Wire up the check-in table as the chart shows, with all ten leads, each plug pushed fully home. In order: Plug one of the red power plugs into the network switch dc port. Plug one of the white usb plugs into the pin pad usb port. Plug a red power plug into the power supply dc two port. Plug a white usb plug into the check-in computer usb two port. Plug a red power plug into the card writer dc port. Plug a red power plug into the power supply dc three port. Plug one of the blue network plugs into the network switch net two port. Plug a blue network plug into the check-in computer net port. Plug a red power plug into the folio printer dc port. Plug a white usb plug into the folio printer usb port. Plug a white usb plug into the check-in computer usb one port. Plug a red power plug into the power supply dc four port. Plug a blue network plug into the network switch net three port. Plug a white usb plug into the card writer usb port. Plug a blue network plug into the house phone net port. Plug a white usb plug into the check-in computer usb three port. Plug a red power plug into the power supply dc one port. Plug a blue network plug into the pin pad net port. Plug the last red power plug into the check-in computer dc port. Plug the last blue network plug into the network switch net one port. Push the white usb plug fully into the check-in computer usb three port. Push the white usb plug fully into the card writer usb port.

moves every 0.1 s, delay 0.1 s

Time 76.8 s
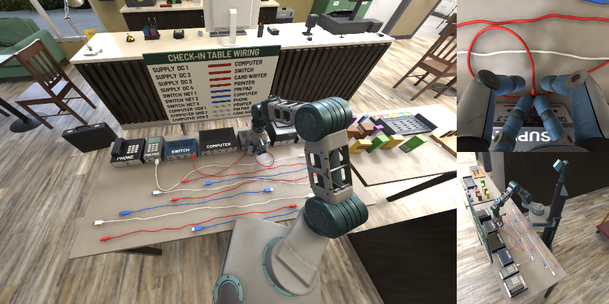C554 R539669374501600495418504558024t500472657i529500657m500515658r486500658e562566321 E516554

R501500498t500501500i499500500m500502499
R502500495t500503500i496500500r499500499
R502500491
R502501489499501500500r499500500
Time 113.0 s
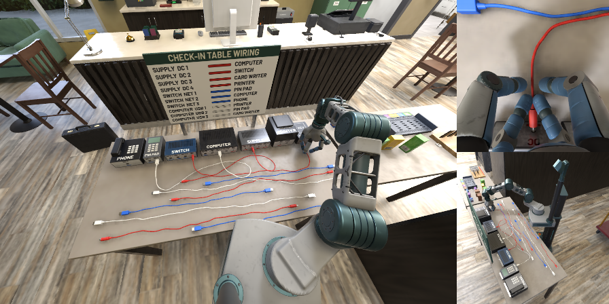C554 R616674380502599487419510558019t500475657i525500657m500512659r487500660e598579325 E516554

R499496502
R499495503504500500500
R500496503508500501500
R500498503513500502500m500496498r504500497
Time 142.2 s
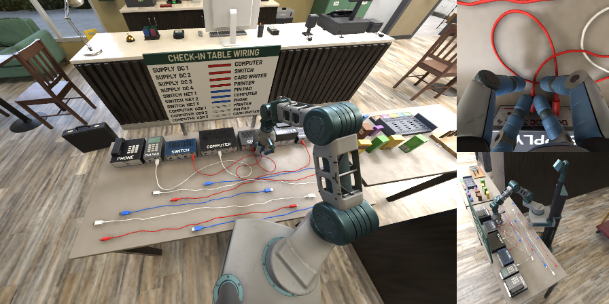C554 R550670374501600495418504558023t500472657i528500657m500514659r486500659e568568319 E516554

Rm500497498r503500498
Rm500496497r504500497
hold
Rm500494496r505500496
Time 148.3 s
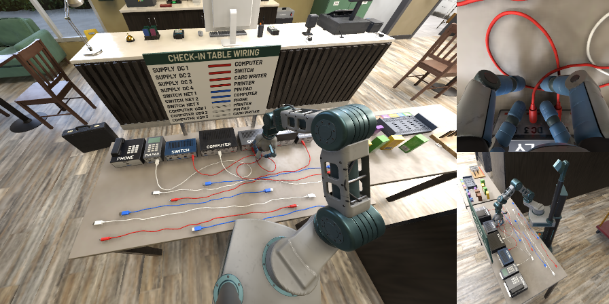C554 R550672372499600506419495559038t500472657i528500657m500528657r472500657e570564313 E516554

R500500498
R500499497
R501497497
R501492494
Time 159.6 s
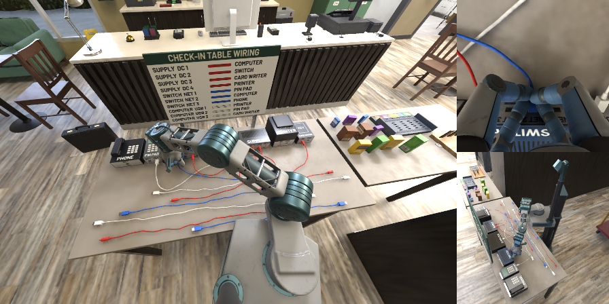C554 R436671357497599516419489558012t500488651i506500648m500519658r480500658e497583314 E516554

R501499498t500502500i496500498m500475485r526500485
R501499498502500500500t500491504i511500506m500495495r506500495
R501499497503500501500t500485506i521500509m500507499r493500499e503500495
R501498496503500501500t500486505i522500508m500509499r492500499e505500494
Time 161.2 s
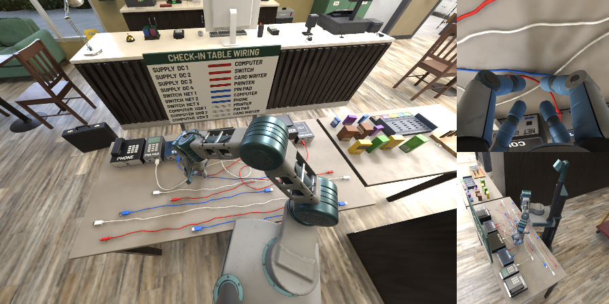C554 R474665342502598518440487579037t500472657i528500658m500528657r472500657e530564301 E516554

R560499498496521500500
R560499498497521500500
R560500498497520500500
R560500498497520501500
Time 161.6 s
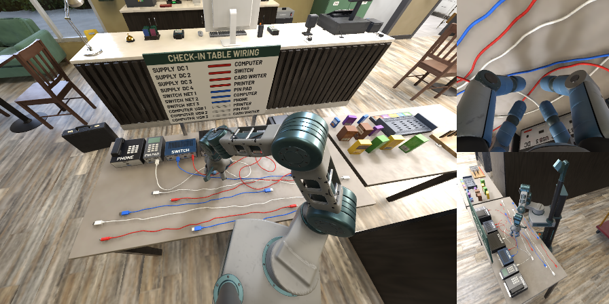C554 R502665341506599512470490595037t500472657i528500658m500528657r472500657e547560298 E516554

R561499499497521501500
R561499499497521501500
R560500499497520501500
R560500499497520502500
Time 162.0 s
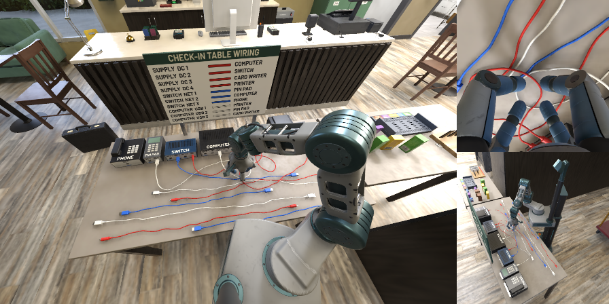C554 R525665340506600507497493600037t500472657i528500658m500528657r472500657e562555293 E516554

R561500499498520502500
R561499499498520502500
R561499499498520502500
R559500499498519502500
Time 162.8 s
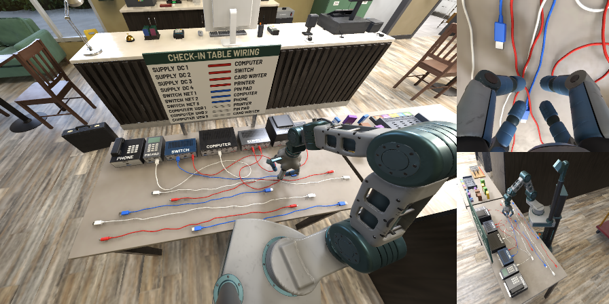C554 R575665339501600500552500585037t500472657i528500658m500528657r472500657e585553284 E516554

R522500500500507500500
R512500500500504500500
hold
hold
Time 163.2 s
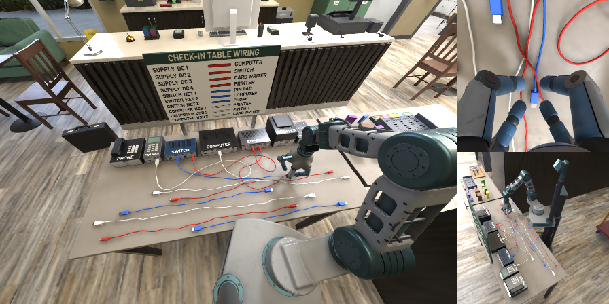C554 R581664338500600500558500582037t500472657i528500658m500528657r472500657e588553283 E516554

hold
R500500500
R501502500
R503510502500502499500
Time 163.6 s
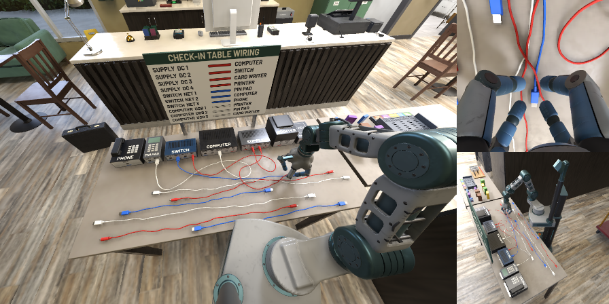C554 R581665338500600500558500582037t500472657i528500658m500528657r472500657e588553284 E516554

R505518504500504499500
R504521504500504499500
R503519503501503499500
R502514501
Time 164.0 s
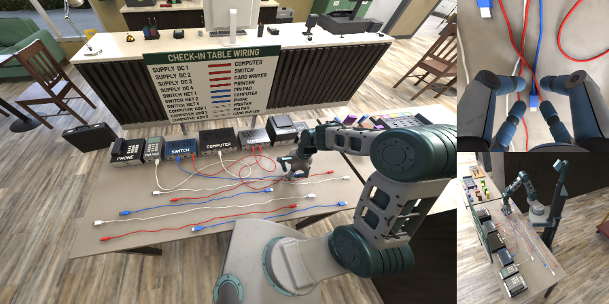C554 R583673340502600500562499579037t500472657i528500658m500528657r472500657e587556289 E516554

R501510500
R500506500
hold
hold
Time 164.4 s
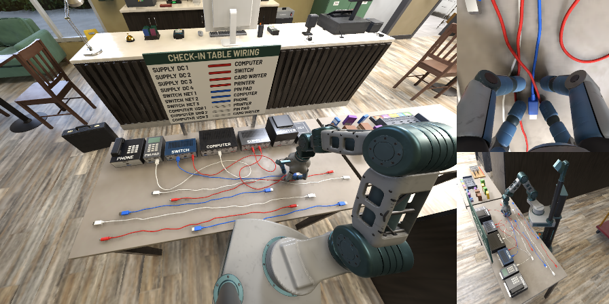C554 R583675340502600500562499578037t500473657i528500658m500528657r472500657e587557291 E516554

Rm500498500r502500500
Rm500494501r506500501
hold
Rm500494501r506500501
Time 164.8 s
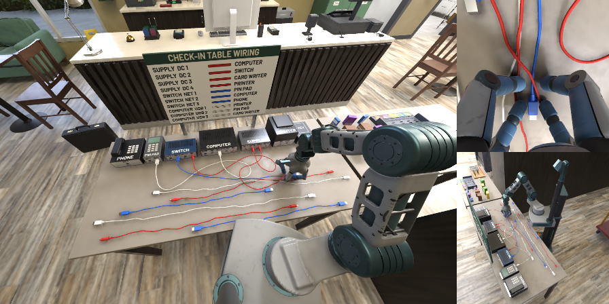C554 R583675340502600500562499579033t500473657i528500658m500524658r476500658e587557291 E516554

Rm500494500r507500500
Rm500492499r508500499
Rm500491498r510500498
Rm500489496r512500495
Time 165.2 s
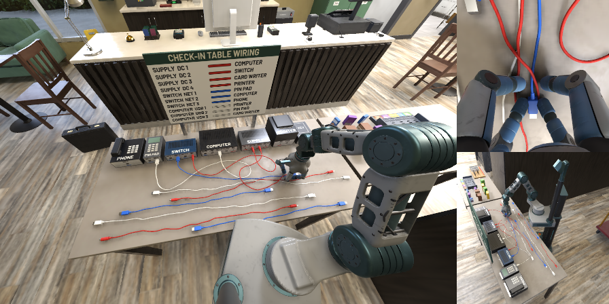C554 R583675340502600501562498579031t500472657i528500658m500522659r478500660e587557291 E516554

Rm500487495r513500494
Rm500487494
hold
hold
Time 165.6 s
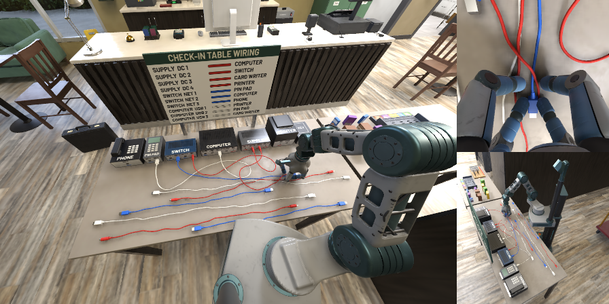C554 R583675340502600501562498579030t500472657i528500658m500521659r479500659e587557291 E516554

R500496500
R500491500
R500486500
R498482500500498500500
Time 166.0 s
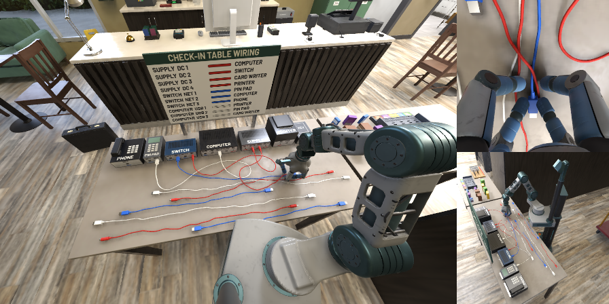C554 R583673340502600501562499579030t500472657i528500658m500521659r479500659e587556289 E516554

R496477500500495500500
R493473500500492500500
R490469500499489500500
R486466500499487500500
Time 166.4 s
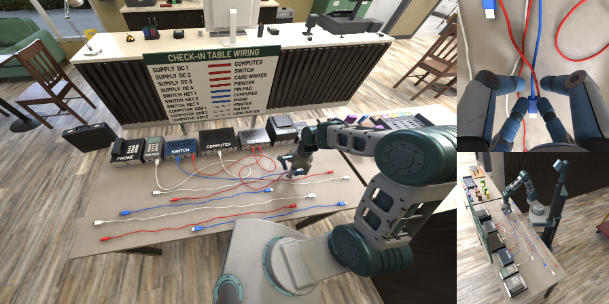C554 R580661340502600501553498585030t500472657i528500658m500521659r479500659e587552282 E516554

R482463500500486500500
R476462501500484500500
R465468501499483500500
R453476502499481500500
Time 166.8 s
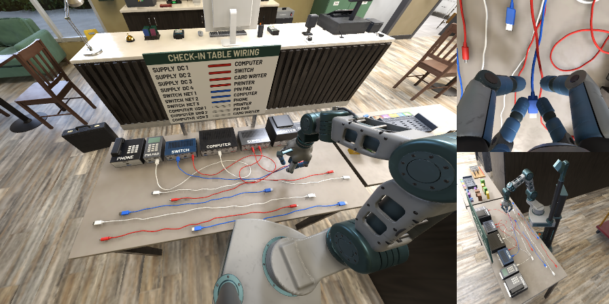C554 R572647340501600501535498594030t500472657i528500658m500521659r479500659e585549277 E516554

R445488503500480500500
R440497504500479500500
R439502504499479500500
R439504504500479500500
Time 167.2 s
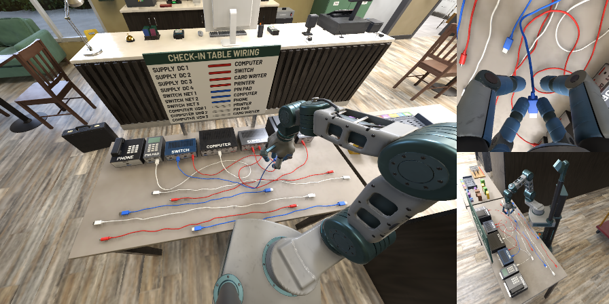C554 R548642341501600501506499600030t500472657i528500658m500521659r479500659e577549283 E516554

R439505503500479500500
R439505503500479500500e468510522
R440506504500479501500
R442509503500479501500
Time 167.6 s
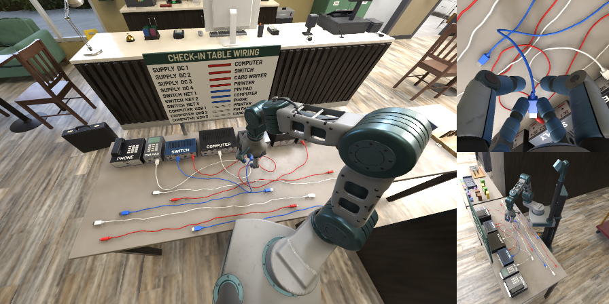C554 R522644343502600501475499597030t500472657i528500658m500521659r479500659e564553293 E516554

R442515504500479501500
R443521505501479501500
R447525504501480501500
R450528504501480501500
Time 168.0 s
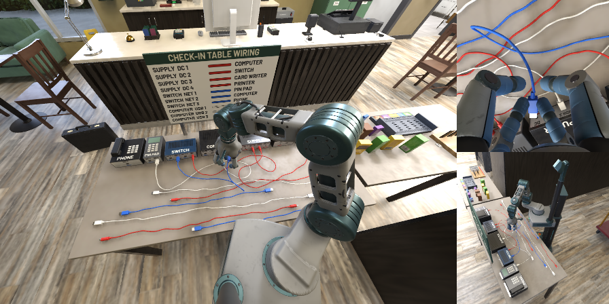C554 R498651345501600501446499584030t500472657i528500658m500521659r479500659e547559303 E516554

R455530504500481500500
R460528504500483500500e467522514
R470524508501485501500
R479521512501488501500
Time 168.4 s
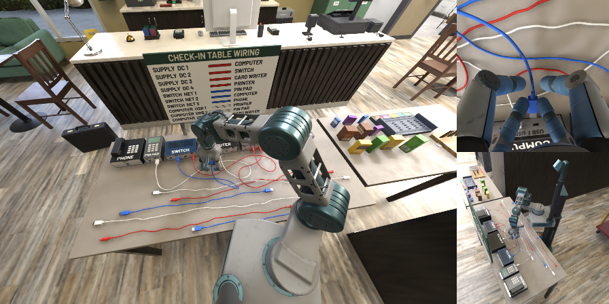C554 R479664346501600501426500567030t500472657i528500658m500521659r479500659e531568310 E516554

R488516519501492501500
R494510522
R498506519500499501500
R499504514
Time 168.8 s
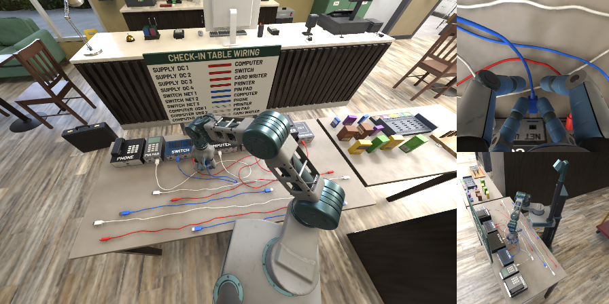C554 R474670355500600501419499559030t500472657i528500658m500521659r479500659e526573315 E516554

R499502508
hold
R500500500
R500500499501500500500
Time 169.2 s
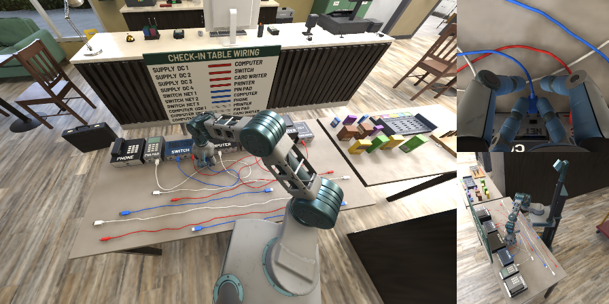C554 R474670357500600501419499559030t500472657i528500658m500521659r479500659e526574317 E516554

hold
hold
R499500505500501500500
R498500508500502500500
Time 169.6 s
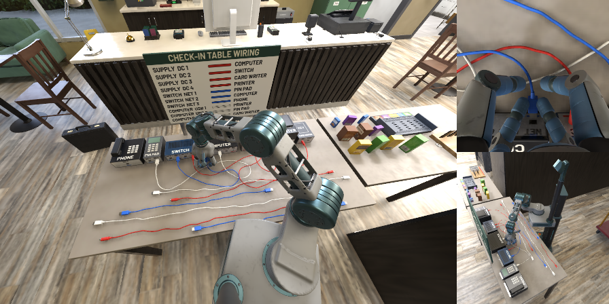C554 R474671357500600502419499559030t500472657i528500658m500521659r479500659e526574317 E516554

R498500508
R499500505
R500500503502500501500
R500501502505500501500
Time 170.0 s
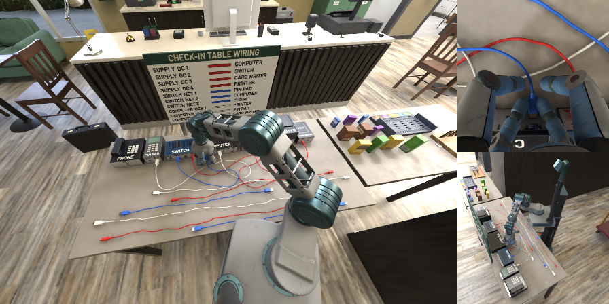C554 R473671360500600502420498560030t500472657i528500658m500521659r479500659e525575318 E516554

R500501501509500501500
R500500500510500501500
R500500501507500501500
R500500501
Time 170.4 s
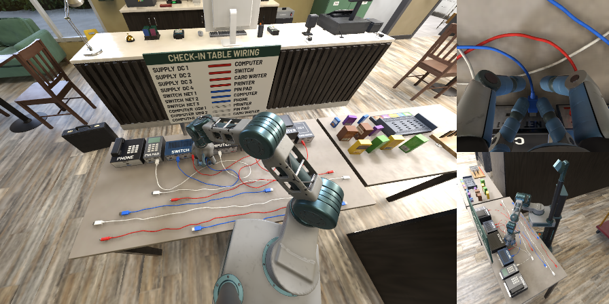C554 R473671361498599514420490559030t500472657i528500658m500521659r479500659e526573314 E516554

R500500501501500500500
hold
Rt500505500i493500499m500496498r504500498
Rt500511500i487500499
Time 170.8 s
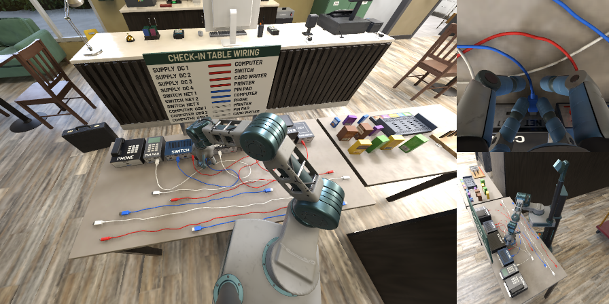C554 R473671361498599515420489559029t500473657i528500658m500521659r479500659e526573313 E516554

R500499502t500512500i488500500
Rt500500499i498500498m500491496r510500496
R499500502t500508495i487500493m500475490r526500489
R499500503t500515491i477500485m500463481r537500480
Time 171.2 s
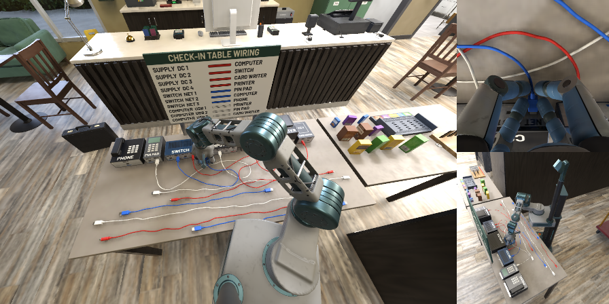C554 R473671361498599515420489559021t500481657i517500656m500521659r479500659e526573313 E516554

Rt500520488i471500481m500457473r543500472
R500500503t500514491i479500485m500457471r543500471
Rt500512492i481500487r543500471
R500500502t500512493
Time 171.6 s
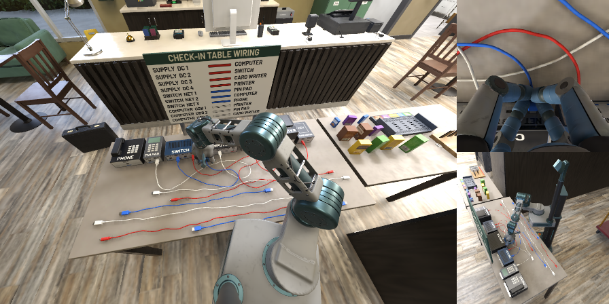C554 R473671362498599515420489559011t500489652i506500651m500519660r481500660e526573314 E516554

R500500503m500457471
R499500504501500500500
R499500505t500507496i488500492m500464478r537500478
R499500506502500501500t500501499i497500498m500472485r529500485
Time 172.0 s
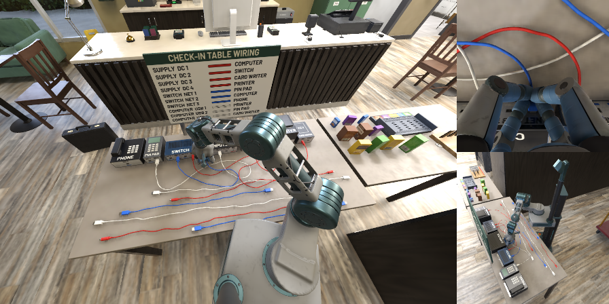C554 R473671362498599515420489559011t500489653i506500651m500519660r480500660e525574314 E516554

R499500507503500501500t500495502i505500502m500481491r520500491
R499500509503501501500t500492504i510500505m500487495r514500495
R498501508502501500500t500494503i509500504r514500494
R499501508t500504498i495500497m500474487r527500487
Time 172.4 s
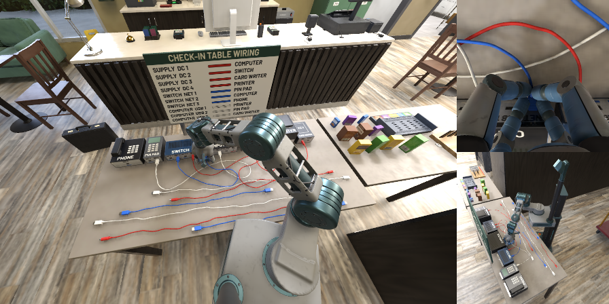C554 R473671364498598518420488559020t500482656i514500655m500520661r480500661e525574314 E516554

R499501508502500501500t500516491i479500486m500462476r539500476
R500501503t500519488i473500481m500457470r544500469
R500501498503501501500t500513492i480500486m500457470
R500501497t500512493
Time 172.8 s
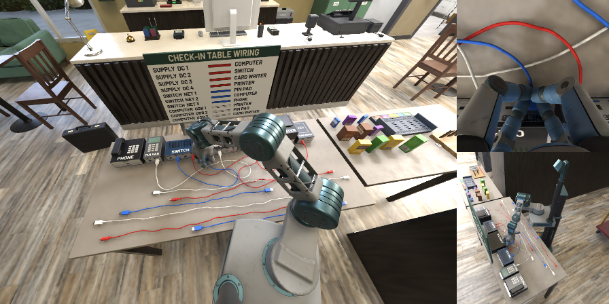C554 R473671363497598520420485559011t500489652i506500650m500519660r480500661e525573312 E516554

hold
R501500499i482500488
Rt500513493
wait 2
Rt500512493i483500488m500459472r541500472
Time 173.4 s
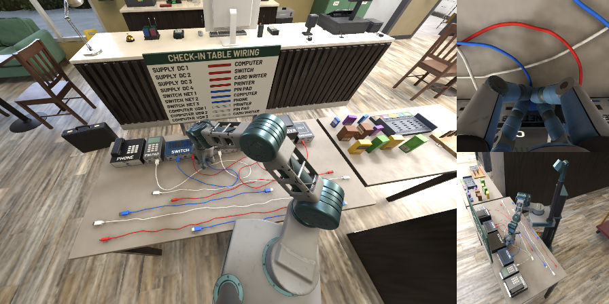C554 R473671363497598521421485559011t500489653i506500650m500519660r480500661e525573312 E516554

R501500498501500500500t500505496i491500494m500468480r532500479
R501500497503500500500t500493502i508500503m500490492r510500492
R501500496503500501500t500484504i520500506m500506496r494500496
R501498496503500501500t500483505i521500507m500508497r492500497
R501495495t500485504m500508498r492500498
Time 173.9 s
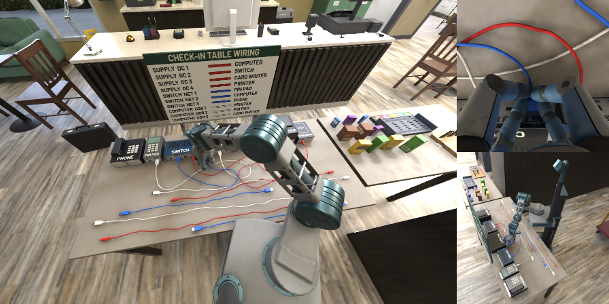C554 R473671362496597525421482558030t500476656i521500655m500524657r476500658e526572310 E516554

R501490493502500500500t500495501i507500502
R504487491t500501500m500502500r498500500
R515487486r501500500
R528491482e525489484
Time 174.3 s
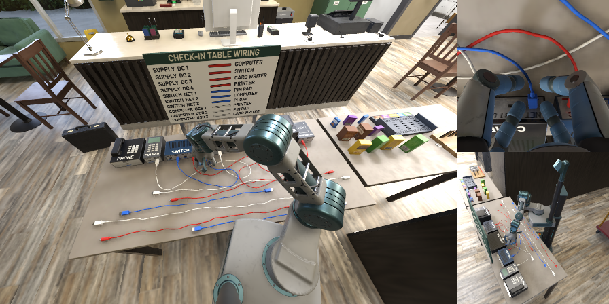C554 R476666358496596527421481558039t500472657i528500657m500529657r471500657e530568306 E516554

R540495481499503500500m500499500
R549498481498507500500
R554500484497511499500
R557500487496515499500
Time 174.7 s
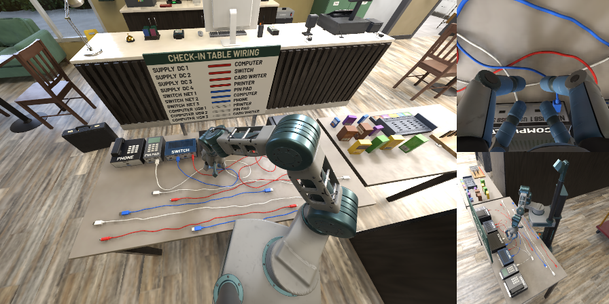C554 R492665351498597526425481563037t500472657i528500657m500528657r472500657e544562299 E516554

R559500491496518500500
R559500495496518500500
R559500497496518500500
R560500498496518500500
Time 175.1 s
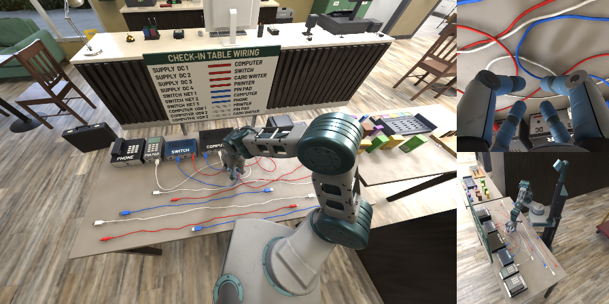C554 R517665348503598521443485581037t500472657i528500657m500528657r472500657e558557294 E516554

R560499497496518500500
R560499497497518501500
R560500498497518501500
R561500498497518501500e528498489
